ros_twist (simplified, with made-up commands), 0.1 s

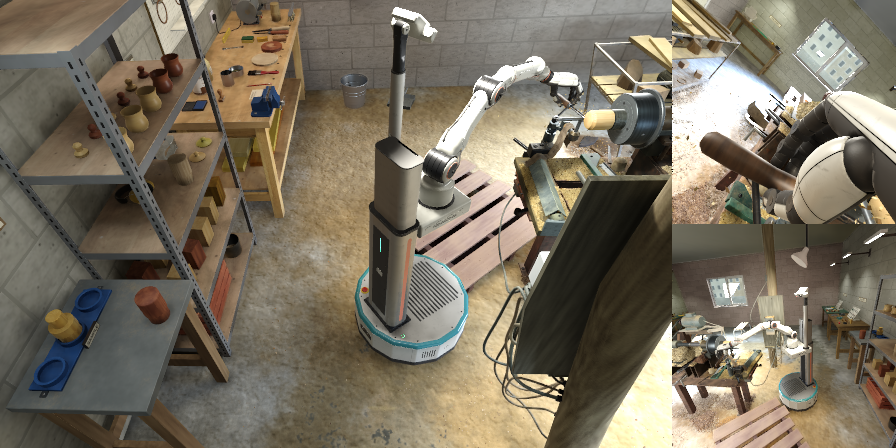R 938 48 273, 30 -26 -92, 83 -41 38, 26, tips 21 38 177, 30 86 178, 6 86 177, -18 82 172, -39 84 155. Base. Camera -969 -939 1387, 34 60 -72, 84 -53 -5

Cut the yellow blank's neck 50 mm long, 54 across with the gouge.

twist: {linear: {x: -0.003, y: 0.001, z: -0.005}, angular: {x: 0.00, y: 0.00, z: 0.00}}
gripper: {position: 0.011}
thumb: {thumb_x: 0.000, thumb_y: 0.000, thumb_z: 0.000}
index: {index_x: 0.000, index_y: 0.000, index_z: 0.000}
middle: {middle_x: 0.000, middle_y: 0.000, middle_z: 0.000}
ring: {ring_x: 0.000, ring_y: 0.000, ring_z: 0.000}
little: {little_x: 0.000, little_y: 0.000, little_z: 0.000}
cmd_vel: {linear: {x: 0.000, y: 0.000}, angular: {z: 0.00}}
